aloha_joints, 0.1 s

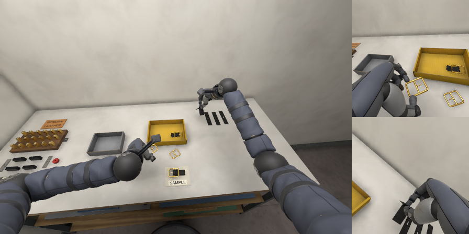R joints 47 15 -25 76 31 -74 7, 692 -140 126, 3 11 -99, 96 28 5, 0, tips 16 40 123, 17 55 124, 7 45 63, -10 43 56, -22 41 51. L joints 40 42 -72 136 7 -99 121, 430 114 94, 25 -34 -90, -80 -60 1, 21, tips 18 -22 107, 17 -71 108, 6 -44 66, -10 -41 60, -21 -40 54. Torso joints 768. Base. Head 0 46. Camera 130 0 620, 69 0 -72, 0 -100 0
[0.695, 0.732, -1.261, 2.367, 0.127, -1.731, 2.112, 0.22, 0.018, -0.022, 0.107, 0.017, -0.071, 0.108, 0.006, -0.044, 0.066, -0.010, -0.041, 0.060, -0.021, -0.040, 0.054, 0.817, 0.254, -0.434, 1.323, 0.548, -1.287, 0.124, 0.00, 0.016, 0.040, 0.123, 0.017, 0.055, 0.124, 0.007, 0.045, 0.063, -0.010, 0.043, 0.056, -0.022, 0.041, 0.051, 0.768, 0.000, 0.000, 0.000, 0.001, 0.804]

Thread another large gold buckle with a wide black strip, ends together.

[0.816, 0.780, -1.176, 2.369, 0.331, -1.635, 1.976, 0.17, 0.017, -0.024, 0.106, 0.017, -0.067, 0.107, 0.006, -0.044, 0.066, -0.010, -0.041, 0.060, -0.021, -0.041, 0.053, 0.858, 0.278, -0.421, 1.434, 0.678, -1.374, 0.012, 0.00, 0.016, 0.046, 0.121, 0.018, 0.049, 0.122, 0.007, 0.045, 0.063, -0.010, 0.043, 0.056, -0.022, 0.041, 0.051, 0.768, 0.000, 0.000, 0.000, 0.001, 0.804]
